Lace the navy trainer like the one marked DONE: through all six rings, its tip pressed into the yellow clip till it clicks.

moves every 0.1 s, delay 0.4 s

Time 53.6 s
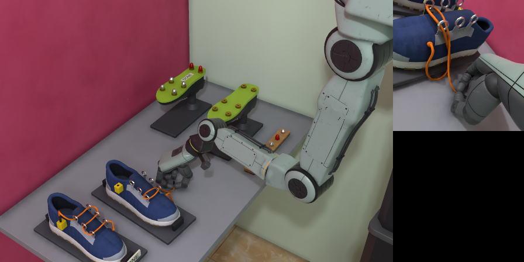C536 R479773551500600500401500511000t522546629i525563631m508553582r487550573e570709492

R500502500
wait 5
R500486500
R499469500500501500500
R494458500501503501500r500500499
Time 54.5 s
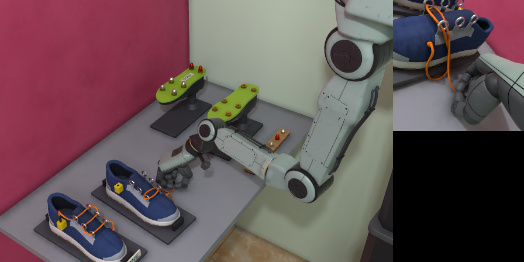C536 R479773551500600499401500511000t522546629i525563631m508553582r487550573e570709493

R489455499501506503500
R485452498501508504500
R482451497501509504500
R480452498501509504500
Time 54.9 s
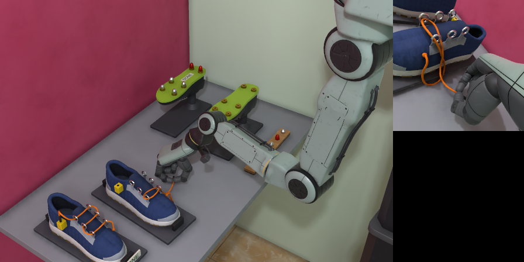C536 R479764551500600500401500512000t522546629i525563631m508553582r487550573e570709492

R481452498501510504500
R481451498501510505500
R481451497501509505500
R480452496502509504500
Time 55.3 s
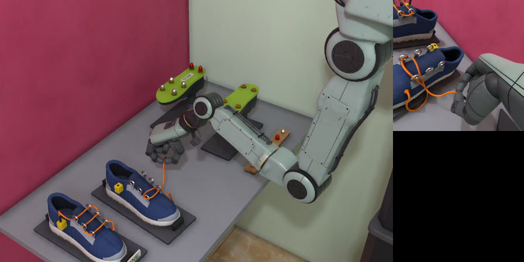C536 R471742550494600502403494525000t522546629i525563631m508553582r487550573e569709492

R479453495502508504500
R478454494501507503500
R477454492501507503500
R477453491502506503500
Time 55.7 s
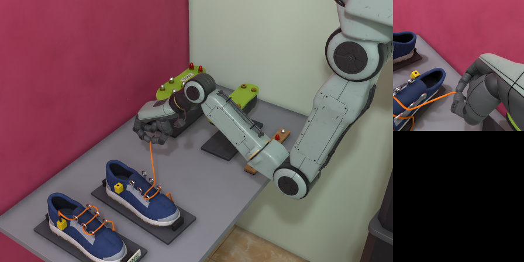C536 R463720549487599506409486539000t522546629i525563631m508553582r487550573e563708495

R477454491502506502500
R476454490501506502500
R476454490501506503500
R477454491502506503500
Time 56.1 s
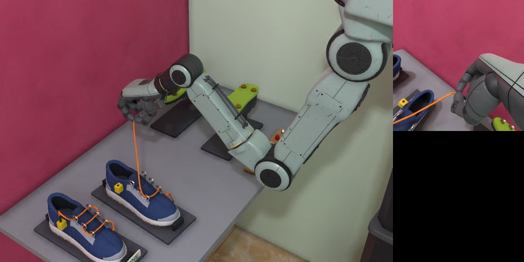C536 R452699546483598510415480549000t522546629i525563631m508553582r487550573e551704498

R478458490502506502500
R483475486501505502500
R489496483501504502500
R498522482m500500498r500501499
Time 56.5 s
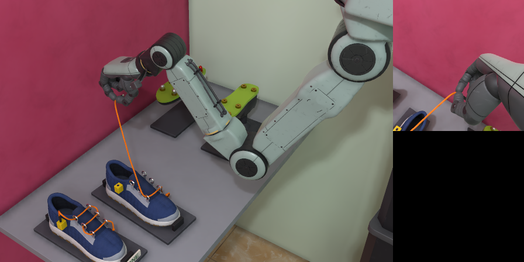C536 R442679542480597514421476556000t522546629i525563631m508553582r487550573e534697501

R505541481500501501500r500501498
R508548480500501501500m500500497
R508549480500501500500
R508549480499501500500
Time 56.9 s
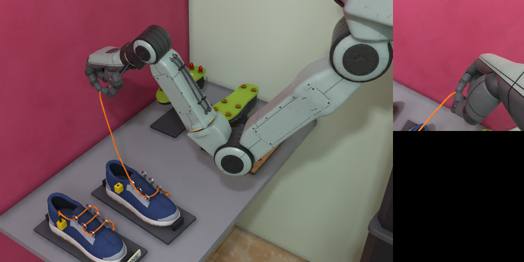C536 R435671536479596517426473561000t522546629i525563631m508553582r487550573e524691498

R508549480
R508549480500501501500
R508548480500501501500
R508548480499501500500
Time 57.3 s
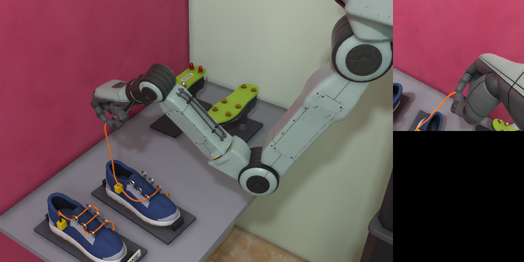C536 R438692527479596517427473562000t522546629i525563631m508553579r487551571e538700490

R507548480499501500500
R507548480500501501500
R507547481500501501500
R508541489
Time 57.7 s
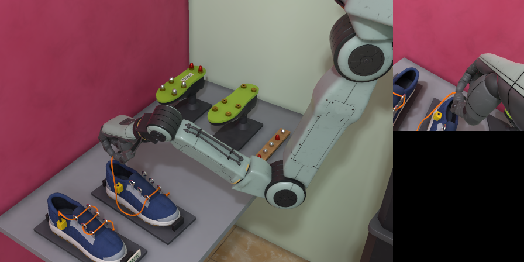C536 R442714518478596517428473564000t522546629i525563631m508553579r487551571e553707485

R509535497499500500500
R509529504r500500499
R508522508
R505512506
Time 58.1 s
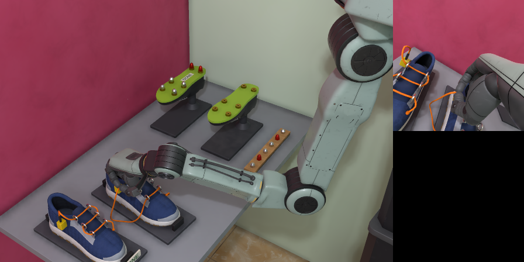C536 R445735510478596517429472565000t522546629i525563631m508553579r487551571e565709482

hold
R500500500
hold
hold
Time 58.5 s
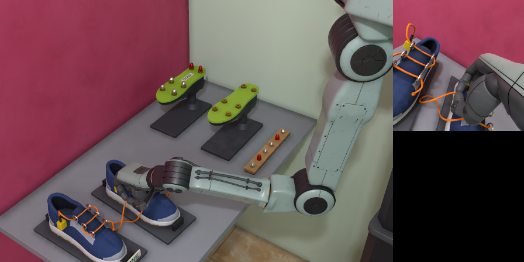C536 R449747512478596516429473565000t522546629i525563631m508553579r487550570e571710482

hold
hold
hold
hold
hold
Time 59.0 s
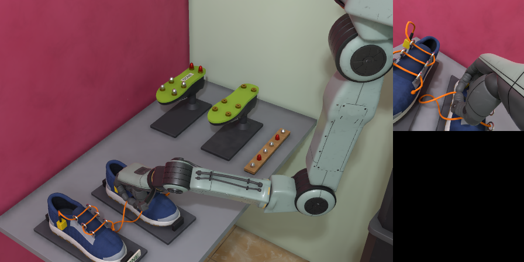C536 R449747512478596516429473565000t522546629i525563631m508553579r487550570e571710482

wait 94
R501499502504501497500
R502499503507502494500
R502499503508503492500
R502500504508502492500
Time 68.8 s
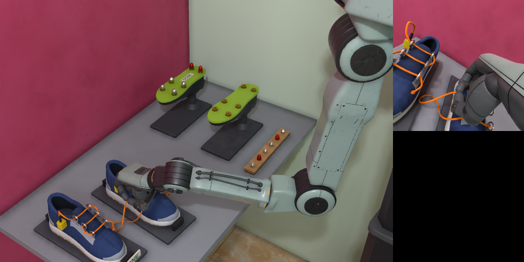C536 R449747512478596516429473565000t522546629i525563631m508553579r487550570e571710482

R504500505505501495500
R506500507
R507500508500499500500
R506499508500498500500
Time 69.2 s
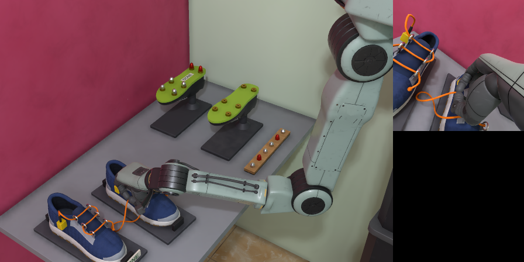C536 R450747513486596525429473565000t522546629i525563631m508553579r487550570e568710481

hold
R501500501
R500501500
hold
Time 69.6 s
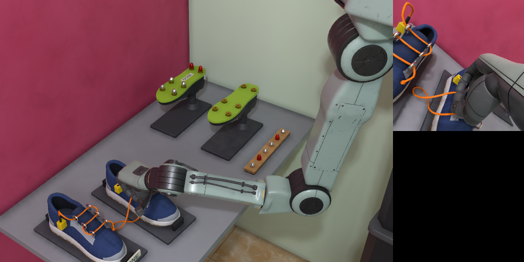C536 R452747516490595529428473564000t522546629i525563631m508553579r487550570e568710481

hold
hold
hold
hold
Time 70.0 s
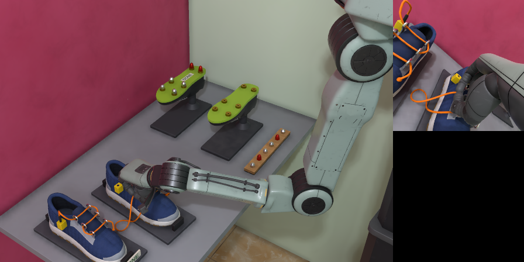C536 R453747517490595529427473563000t522546629i525563631m508553579r487550570e569710482

hold
hold
hold
R502500503500499500500
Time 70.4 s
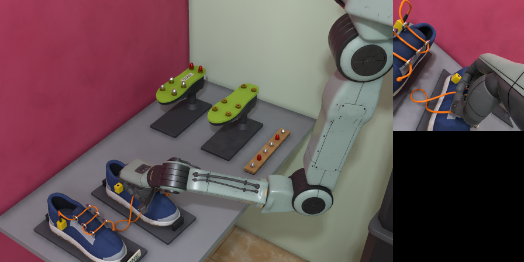C536 R453747517490595529427473563000t522546629i525563631m508553579r487550570e569710482

R504500505500498500500
R505500505500498500500
R504499505500498500500
R503499504
R501500501
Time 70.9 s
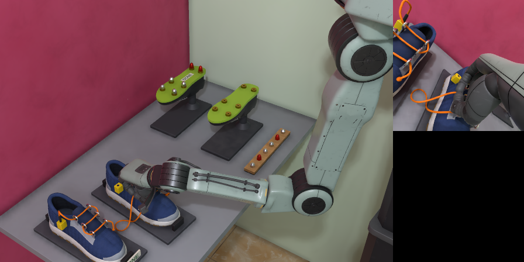C536 R453747518490595529427473563000t522546629i525563631m508553579r487550570e570710482

Rt500505498
hold
hold
hold
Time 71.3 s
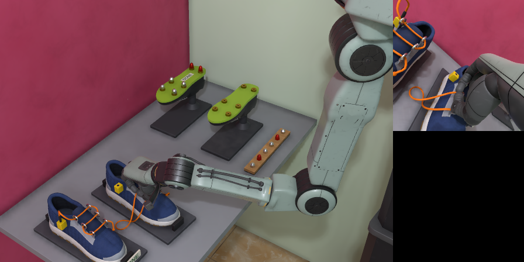C536 R455746520489595529425473561000t522546629i525563631m508553579r487550570e572710482

hold
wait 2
Ri500497498
Rt500501498i500500498m500500503r500499503
Rt500496499i499506499r500499506
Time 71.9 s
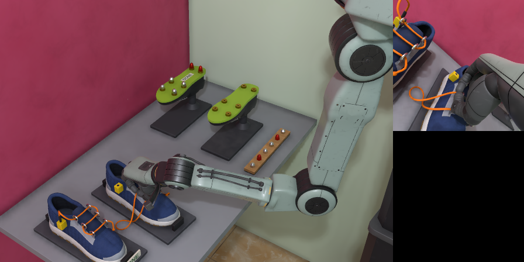C536 R455747520489595529425473561000t522546629i525563631m508553579r487550570e572710482

Rt500493500i499510500m500500508r500498508
Rt500493501i499509501m500500507r500499507
Ri499506501m500500506
Rt500498500i499504500
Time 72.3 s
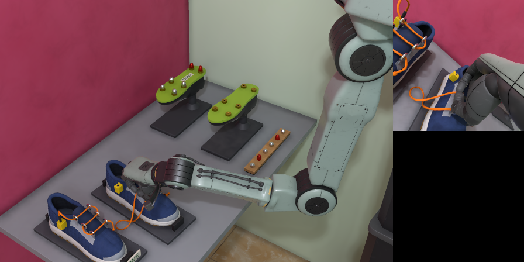C536 R455747520489595529425473561000t522546628i525564630m508553580r487550571e572710482

Rm500500502
hold
hold
Ri500500501
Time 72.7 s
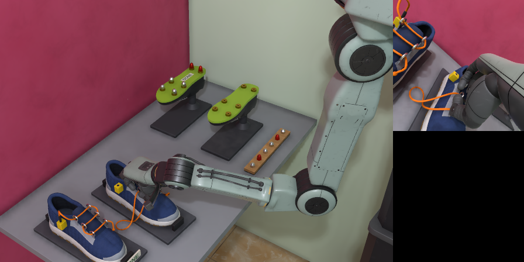C536 R455747520489595529425473560005t522539629i524574631m508552588r487548579e572710482

Rt500501500i500500499
Rt500503499i500497499m500500498r500500499
Rt500506498i501495498m500499496r500500496
R501499501500500501500m500500497
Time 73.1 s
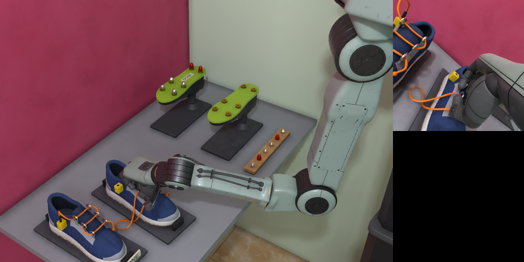C536 R455747520489595529425473560006t523539628i524575631m508552590r487548580e572710482

R502494503499500502500t500501499i500499499m500500499r500500499
R505489506496499503500t500495501i499503501m500500502r500500502
R509492511493497506500t500493502i499506502m500500503r500500504
R513497516491497509500t500494502i499505502
R514500517490497509500i499505502
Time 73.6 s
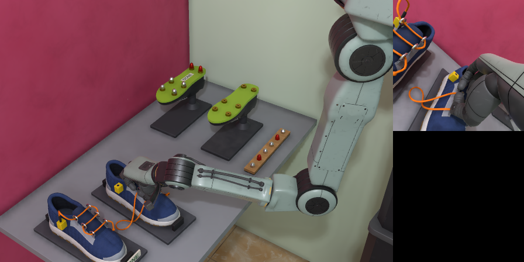C536 R455746520488595529425473560000t523544627i525571629m508552586r487549576e572710482

R511499515491496509500i500502500
R506498508495498506500i499500500
Ri500499500
R500500500
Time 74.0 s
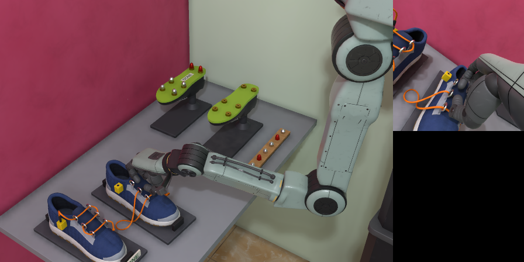C536 R459743524478596517425472560008t523537629i524576630m508552589r487548580e579710482

hold
hold
R500498500
R500492500498500501500
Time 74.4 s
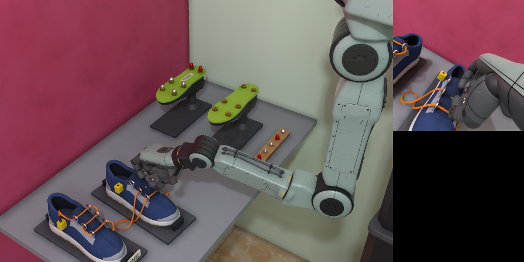C536 R461743527471595510426471560009t523536629i523577631m508552589r487549580e584710480

R499486499497500502500
R496489496496500502500
R492496492496500502500
R493503492496500502500
